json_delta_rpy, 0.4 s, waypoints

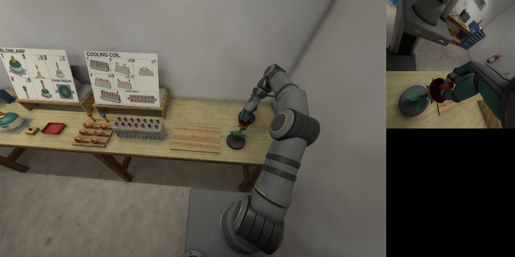R 492 -55 218, 0 0 -100, -65 76 0, 14, tips 13 25 104, 20 52 105, 5 51 105. Camera 14 164 731, 61 5 -79, 8 -100 0

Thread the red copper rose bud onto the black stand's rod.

{"arm": {"position": {"x": 0.2, "y": 0.4, "z": 0.2}, "rotation": {"roll": 0.1, "pitch": -0.4, "yaw": -39.5}, "grip": 0.01, "thumb": {"thumb_x": 1.0, "thumb_y": 9.0, "thumb_z": -2.0}, "index": {"index_x": -1.1, "index_y": -4.9, "index_z": -1.4}, "middle": {"middle_x": -0.1, "middle_y": -3.9, "middle_z": -1.5}}}
